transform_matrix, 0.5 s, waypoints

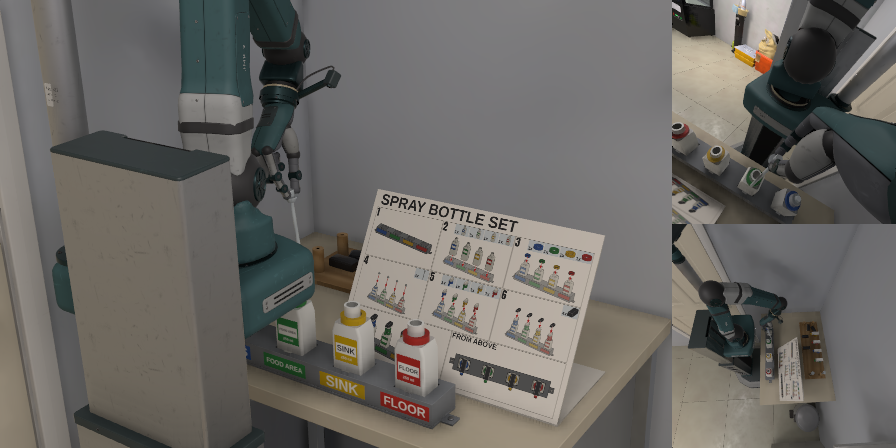R 257 45 324, 7 -26 -96, -100 1 -8, 2, tips 16 33 124, 16 56 126, 7 45 63. Base. Camera -944 -948 889, 74 56 -38, 59 -81 -4
matrix: -0.027 -0.997 0.075 0.257 -0.964 0.006 -0.264 0.045 0.263 -0.079 -0.962 0.324; gripper: 0.002; thumb: 0.016 0.033 0.124; index: 0.016 0.056 0.126; middle: 0.007 0.045 0.063
base: 0.000 0.000 0.000

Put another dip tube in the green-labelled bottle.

matrix: 0.062 -0.998 0.011 0.243 -0.974 -0.063 -0.218 0.038 0.218 0.003 -0.976 0.321; gripper: 0.000; thumb: 0.017 0.042 0.122; index: 0.017 0.047 0.123
